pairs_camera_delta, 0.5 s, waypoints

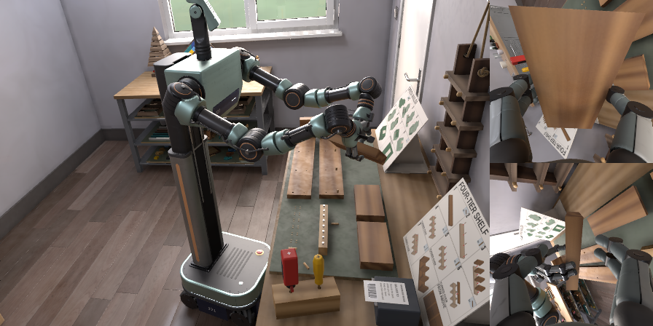R 410 -65 1332, 57 28 77, -41 91 -3, 71, tips 0 -45 145, 12 44 146, -12 43 146. L 414 -68 1455, -31 95 -11, 57 28 77, 93, tips 0 57 146, 12 -54 147, -12 -54 147. Base. Camera 1784, -10 -86 -51

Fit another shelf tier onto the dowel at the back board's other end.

R: position x=+8 y=+6 z=+14 rotation rx=+1.6 ry=+0.5 rz=+1.8 grip=-10 thumb thumb_x=+0 thumb_y=+5 thumb_z=+0 index index_x=+0 index_y=-5 index_z=+0 middle middle_x=+0 middle_y=-4 middle_z=+0 | L: position x=+0 y=-1 z=+0 rotation rx=-0.1 ry=+0.0 rz=+0.0 grip=-15 thumb thumb_x=+0 thumb_y=-42 thumb_z=-6 index index_x=+0 index_y=+34 index_z=-3 middle middle_x=+0 middle_y=+33 middle_z=-3 | base forward=+0 left=+0 turn_left=+0.0
